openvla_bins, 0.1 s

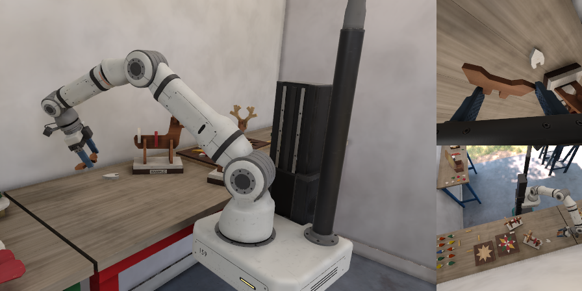R -453 42 1171, 31 79 52, -11 -51 85, 79. Base. Camera 490, 5 -96 -26

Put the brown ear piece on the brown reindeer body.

144 120 132 138 136 134 160 128 128 128
